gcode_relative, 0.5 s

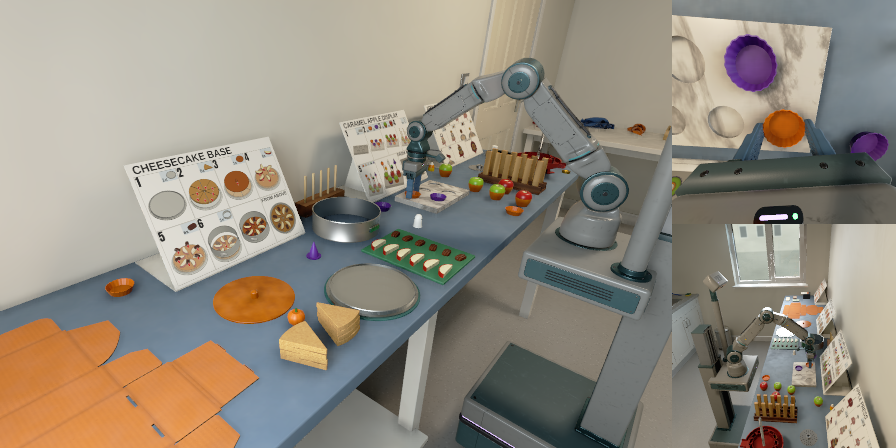R 608 90 34, 0 -1 -100, -17 99 -1, 57. Base. Camera -93 1345 544, 59 -69 -42, -75 -66 3

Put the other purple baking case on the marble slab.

G91 G1 X0.8 Y5.4 Z11.3 A0.0 B0.0 C0.8 S73.2
